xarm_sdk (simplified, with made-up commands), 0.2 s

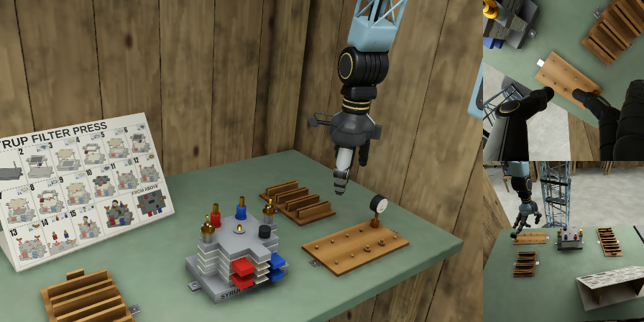R 631 132 1046, 1 0 -100, 84 -54 1, 33, tips 0 -30 175, 30 120 161, 0 27 178, -30 121 161. Base. Camera -208 553 1481, 90 -18 -40, -17 -98 6
arm.set_servo_cartesian([630.5, 131.8, 1045.8, 179.6, 0.0, 57.0])
arm.set_gripper_position(186)
arm.move_thumb(0.0, -29.8, 175.5)
arm.move_index(30.3, 119.7, 161.4)
arm.move_middle(0.0, 26.9, 177.9)
arm.move_ring(-30.3, 120.5, 160.7)
base.move(0.0, 0.0, 0.0)

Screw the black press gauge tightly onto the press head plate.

arm.set_servo_cartesian([656.7, 77.0, 1040.7, 179.6, 0.1, 77.0])
arm.set_gripper_position(188)
arm.move_thumb(0.0, -29.1, 175.3)
arm.move_index(30.3, 122.7, 158.4)
arm.move_middle(0.0, 27.2, 178.0)
arm.move_ring(-30.3, 124.3, 157.0)
